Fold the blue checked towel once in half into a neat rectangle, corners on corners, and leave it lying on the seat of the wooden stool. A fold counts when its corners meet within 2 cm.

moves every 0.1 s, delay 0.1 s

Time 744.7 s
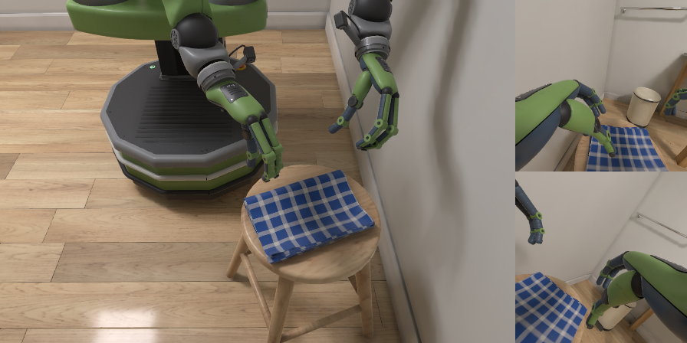C548 R499621366522591464546458422061t515503645i523579644m506579644e444511462 L541619384457577453443518581060t515497645i523422644m506422644e557498472

done
